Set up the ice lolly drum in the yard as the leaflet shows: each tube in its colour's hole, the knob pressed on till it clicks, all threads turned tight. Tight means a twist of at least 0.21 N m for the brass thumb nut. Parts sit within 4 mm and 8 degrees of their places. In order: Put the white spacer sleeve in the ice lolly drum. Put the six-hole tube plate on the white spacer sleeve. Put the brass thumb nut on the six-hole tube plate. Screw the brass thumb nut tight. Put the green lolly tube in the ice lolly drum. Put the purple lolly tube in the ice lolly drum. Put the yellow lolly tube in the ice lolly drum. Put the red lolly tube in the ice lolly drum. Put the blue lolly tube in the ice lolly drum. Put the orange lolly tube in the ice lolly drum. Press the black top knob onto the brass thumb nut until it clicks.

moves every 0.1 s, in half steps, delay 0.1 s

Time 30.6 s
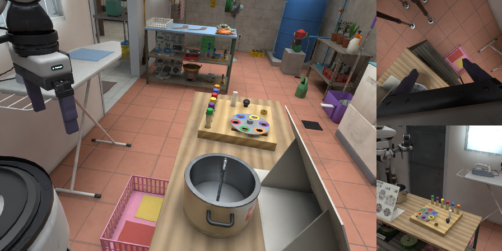C532 R442564349500600501420499561110e377547301

hold
B501502500
B502506500
B504512500
B506518500
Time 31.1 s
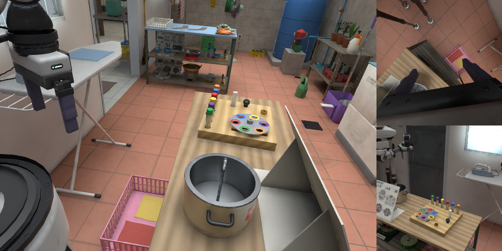C532 R441564350499600501420499561110e377547302

B508524500
B509529500
B511533500
B512537500
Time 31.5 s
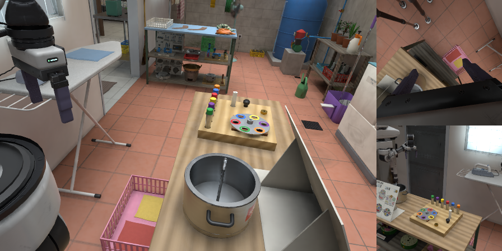C532 R435564359499600501420499561110e371547310

B513540500
B514542500
B514543500
B514543500
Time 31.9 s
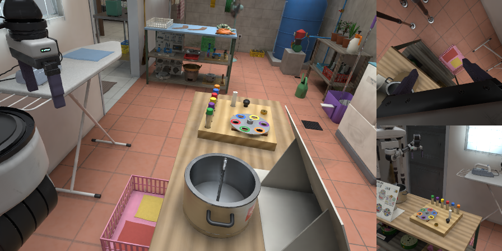C532 R424564373500600501420499561110e361547324

B514543501
B514542501
B513540500
B512536500
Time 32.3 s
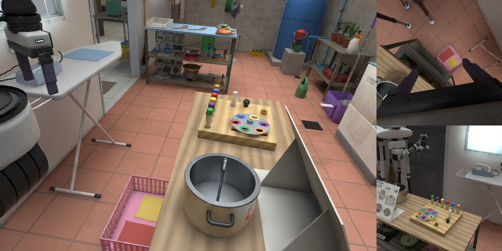C532 R414564389500600501420499560110e350547339

B511532500
B509528500
B508523500
B506518500
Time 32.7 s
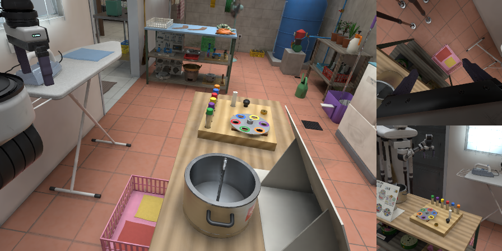C532 R406564400500600501420499561110e342547351

B504511500
B502505500
B504504500
B512509500
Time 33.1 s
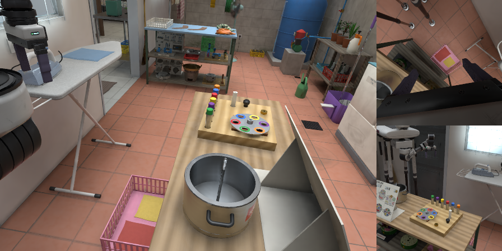C532 R403564404500600501420499560110e339547356

B523517500
B534524500
B542530500
B548535500
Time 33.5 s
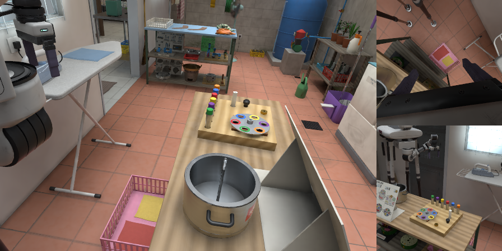C532 R404564416500600501420499561110e339547366

B552538501
B554539501
B554538500
B551536500
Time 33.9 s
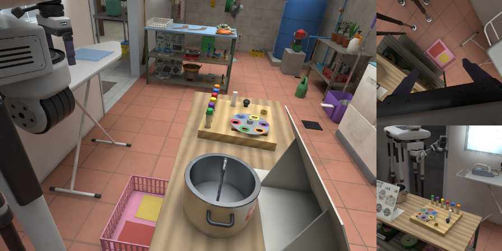C532 R404564443500600501420499560110e340547392

B546532500
B539528500
B530522500
B520514500
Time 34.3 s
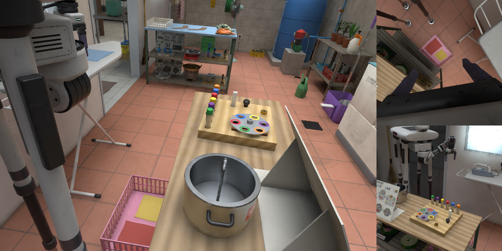C532 R405564466499600501420499560110e340547416

B509506500
hold
hold
hold
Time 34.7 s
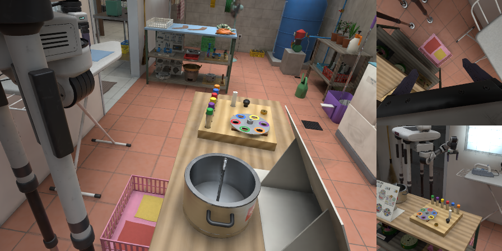C532 R405564470499600501420499560110e341547423

hold
hold
hold
R516502504498492501500e505472496
R534504509496484501495e512440492
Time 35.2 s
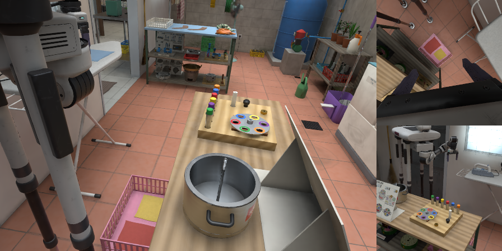C532 R405564470499600501420499560110e341547422

R552504514496474499500e525410493
R563506517496468499491e532416509
R570508519494464500500e535444540
R573508520493464498497e533476563
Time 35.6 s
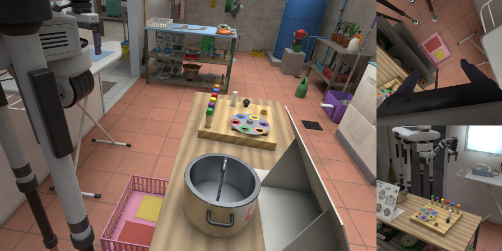C532 R414565472499600497411501546101e345532422

R573508520493464498500e534490571
R572508518494464500497e534500573
R574508518494464500500e538504572
R575510520493464498496e541510574
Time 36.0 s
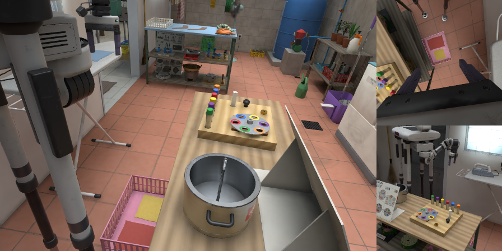C532 R429567476501600492402503522095e353528436

R573508520493462498500e543498562
R573508520494462500497e544496558
R572508518494464500500e549492552
R574508518493464498496e546500551
